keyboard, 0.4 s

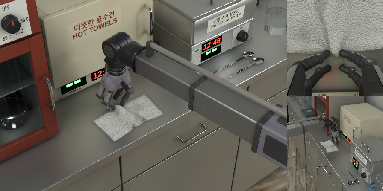R -107 1041 1203, -9 99 12, -80 0 -60, 17, tips 19 -17 145, 18 16 145, -18 17 145, -18 -17 145. Camera 1908, -1 64 76, 100 1 0

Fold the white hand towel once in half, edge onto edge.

> a8 w11 z4 thumb -1 0 1 index 0 1 1 ring 0 0 1
